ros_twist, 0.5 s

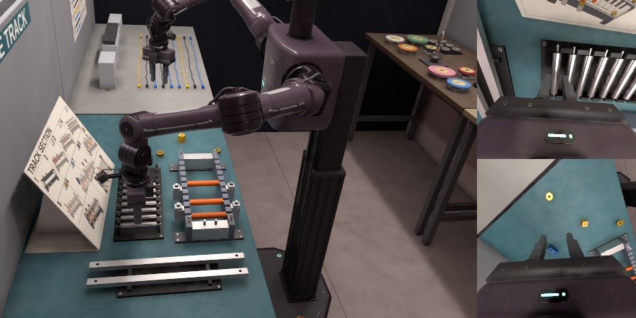R 474 -313 218, 0 0 -100, -86 50 0, 40. L 547 290 59, 0 0 -100, 0 -100 0, 22. Base. Camera 499 1299 898, -18 -82 -53, -98 17 8

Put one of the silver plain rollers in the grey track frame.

right_twist: {linear: {x: 0.000, y: -0.001, z: 0.000}, angular: {x: 0.00, y: 0.00, z: 0.00}}
right_gripper: {position: 0.040}
left_twist: {linear: {x: 0.000, y: 0.003, z: -0.052}, angular: {x: 0.00, y: 0.00, z: 0.00}}
left_gripper: {position: 0.000}
cmd_vel: {linear: {x: 0.000, y: 0.000}, angular: {z: 0.000}}
